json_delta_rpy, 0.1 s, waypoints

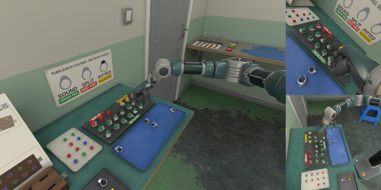R 604 -291 64, -10 13 -99, 99 15 -8, 11, tips 15 28 124, 15 64 125, 6 44 72, -10 40 64, -22 40 58. Base. Camera 322 292 550, 35 -76 -55, -90 -43 1

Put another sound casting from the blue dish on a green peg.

{"arm": {"position": {"x": 17.5, "y": -32.5, "z": 1.0}, "rotation": {"roll": -12.9, "pitch": -4.8, "yaw": 1.1}, "grip": 0.08, "thumb": {"thumb_x": 0.2, "thumb_y": 2.5, "thumb_z": -0.5}, "index": {"index_x": -0.2, "index_y": -1.7, "index_z": -0.1}, "middle": {"middle_x": 0.5, "middle_y": -0.4, "middle_z": 1.5}, "ring": {"ring_x": 0.0, "ring_y": 0.0, "ring_z": -0.1}, "little": {"little_x": 0.2, "little_y": 0.0, "little_z": -0.1}}, "base": {"forward": -0.1, "left": 0.1, "turn_left": 0.0}}
